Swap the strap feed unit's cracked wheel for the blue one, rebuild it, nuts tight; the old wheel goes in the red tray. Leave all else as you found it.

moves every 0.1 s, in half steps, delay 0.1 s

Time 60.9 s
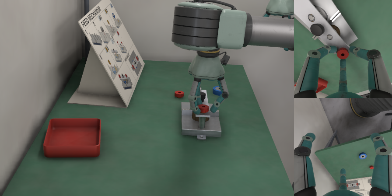C523 R618610639500600500423500436142t500418647i571541647m429541647e687557651 L546633543500600500592500460036t500526646i523487647m477487646e531559476

L503496499500646500500t500495500i495502500m504502500
L502496501500606500500t500495500i495503500m504502500
L503496499500562500500t500496500m504502500
Lt500498499i497503498m503501499
L503498499t500492496i490507494m510505495
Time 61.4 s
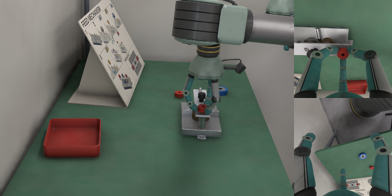C523 R618610639500600500423500436142t500418647i571541647m429541647e687557651 L546632543500600500546500411027t500521647i518488647m481489647e532557476

Lt500487494i483511490m516509491
Li484511491
L503496499500474500500t500490496i488509494m512506495
L503496499500430500500e499502506
L503496499500388500500
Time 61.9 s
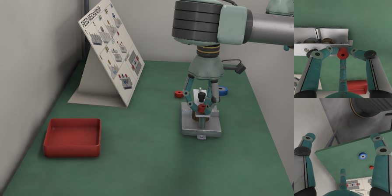C523 R618610639500600500423500436142t500418647i571541647m429541647e687557651 L546633543500600500556500417024t500520646i518490646m483489646e532557476

L503496499500362500500m511508494
L503496499500352500500
L503496499500348500500t500489495i484508492m511509493
L503496499499348502500t500487494i482508491m513510492
L503496499499348502500t500486493i480509489m515511491
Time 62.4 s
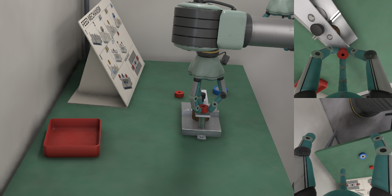C523 R618610639500600500423500436142t500418647i571541647m429541647e687557650 L546633543500600500600500500024t500520646i518490646m484490646e531561475

L503496499499348502500
L503496499500348500500e499512502
L503496499500346500500i481509490m515511491
L503496499500346500500
L503496499499346502500
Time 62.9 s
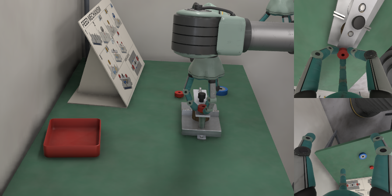C523 R618610639500600500423500436142t500418647i571541647m429541647e687557650 L547633543501600500550500587024t500520646i518490646m483490646e531564475

L503496499499348502500
L503496499499348502500
L503496499500348500500
L501496498500348500500
L501496498500346500500
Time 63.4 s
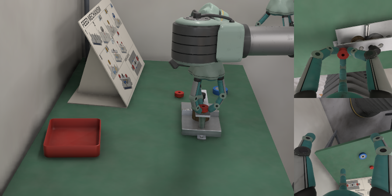C523 R618610639500600500423500436142t500418647i571541647m429541647e687557650 L547633543500600500451500587024t500520646i517490646m483490646e531568474

L501496498499346502500e499516506
L503496499499346502500
L503496499500348500500
L503498499500348500500
L503498499500348500500
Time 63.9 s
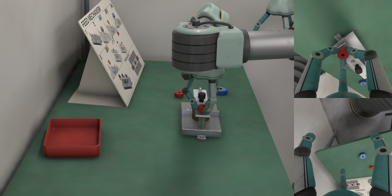C523 R618610639500600500423500436142t500418647i571541647m429541647e687557650 L546633543500600500400500501024t500520646i517490646m483490646e531571474

L503496499500348500500e500518504
L503496499500348500500
L503496499500348500500
L503498499500346500500t500493497i491505496m508506496
L503498499500346500500t500499500i499500500m501500500
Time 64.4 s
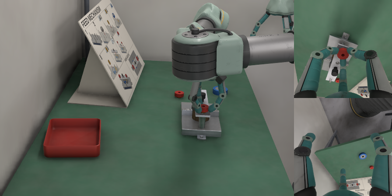C523 R618610639500600500423500436142t500418647i571541647m429541647e687557651 L546633543500600500449500414024t500520646i517489646m483490646e532575474

L503498499500372500500t500502500i501499500m499499500e500514504
L503498499500416500500t500503500i502499500m498499500
Lt500504500i503498500m497499500
Lm497499500
Li503498500
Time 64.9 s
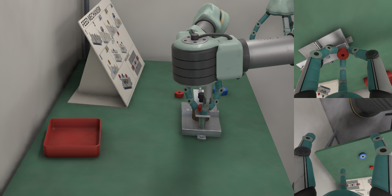C523 R618610639500600500423500436142t500418647i571541647m429541647e687557651 L546633543500600500504500400032t500525646i521488647m479488646e532577474

Lt500501500m498499500
L503496499500508500500t500501500
L503496499500546500500t500502500i501500500m498499500
L503496499500592500500
L503498499500628500500
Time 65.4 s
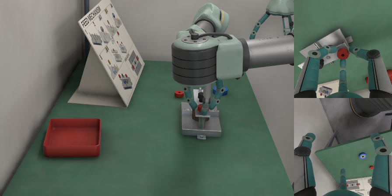C523 R618610639500600500423500436142t500418647i571541647m429541647e687557651 L547633543500600500485500401037t500527646i523487647m477487646e532576474

L503498499500644500500
L503498499500650500500
L503496499500652500500
L503496499500652500500
L503496499500652500500
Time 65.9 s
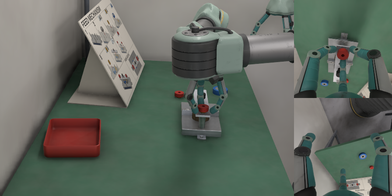C523 R618610639500600500423500436142t500418647i571541647m429541647e687557651 L546633543500600500408500460038t500527646i523487647m477486646e532573474

L503498499500652500500e497474507
L503498499502654501500
L503496499502654501500
L503496499502652501500
L503496499500652500500
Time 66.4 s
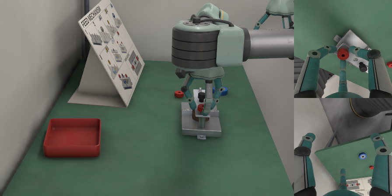C523 R618610639500600500423500436142t500418647i571541647m429541647e687557650 L546633543500600500419500559038t500527646i523487647m477486646e531569474

L503498499500652500500
L502496501500652500500
L502496501500652500500
L502496501500652500500
L503498499500652500500e499478511
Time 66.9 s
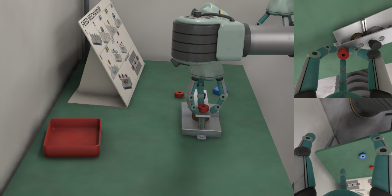C523 R618610639500600500423500436142t500418647i571541647m429541647e687557650 L546633543500600500510500599038t500527646i523487647m477486646e531566475

L503498499500654500500
L503496499500654500500
L503496499500652500500
L503498499500652500500
L503498499500652500500
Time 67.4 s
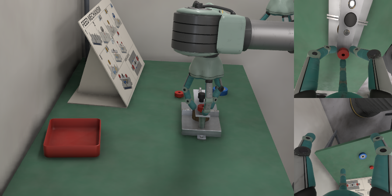C523 R618610639500600500423500436142t500418647i571541647m429541647e687557650 L546632543500600500591500541038t500527646i523487647m477486646e531562475

L503498499501652498500
L503496499501652498500e500478504
L503496499500652500500t500497500i496502500m503502500
L503496499500652500500t500491500m508505500
L504498500500646500500t500496500i496503500m503502500
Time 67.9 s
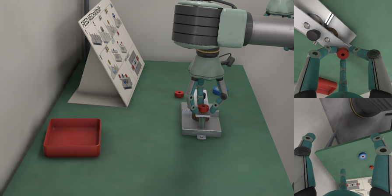C523 R618610639500600500423500436142t500418647i571541647m429541647e687557651 L546633543500600500581500442032t500524646i521488647m479488646e532558476

L503498499500606500500t500496500i496503500m504502500
L502496501500562500500t500498499i496503498m503501499
Lt500492497i490506495m510506495
Lt500490496i487508493m513507494
L503496499
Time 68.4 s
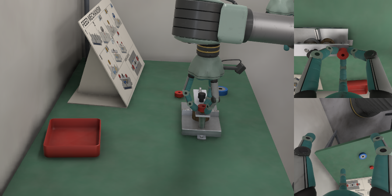C523 R618610639500600500423500436142t500418647i571541647m429541647e687557651 L546633543500600500546500411024t500520646i518489646m482491646e532557476

hold
L503496499500474500500i489508494
L503496499500430500500
L503496499500388500500
L503496499500362500500
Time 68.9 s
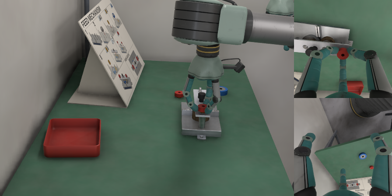C523 R618610639500600500423500436142t500418647i571541647m429541647e687557651 L546633543501600500569499427024t500520646i518490646m483490646e532558476

L503496499499352502500e498512504
L503496499499350502500t500489495i486508493m512508493
L503496499499348502500t500488494i484509491m514509492
L503496499502348501500t500486493i482509490m515510491
L503496499502348501500
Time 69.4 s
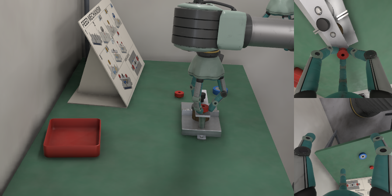C523 R618610639500600500423500436142t500418647i571541647m429541647e687557650 L546633543500600500598500521024t500520646i518490646m484490646e531561475

L503496499500348500500
L503496499500346500500
L503494499499346502500
L503494499499346502500e498512504
L501496498499348502500
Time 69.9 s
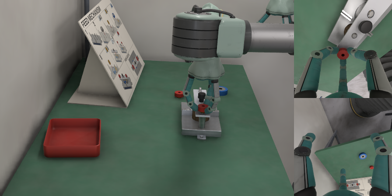C523 R618610639500600500423500436142t500418647i571541647m429541647e687557650 L547633543500600500531500595023t500520646i518490646m483491646e531565475

L501496498500348500500
L501496498500348500500
L501496498500346500500
L501494498500346500500i484510491m516509491
L501494498500346500500
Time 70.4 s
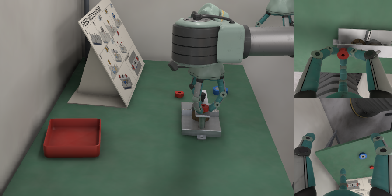C523 R618610639500600500423500436142t500418647i571541647m429541647e687557651 L547633543500600500434500575023t500520646i517490646m483491646e531568474

L501496498500348500500e499512506
L503496499500348500500
L503494499498348499500
L504494497498348499500
L504496497498348499500
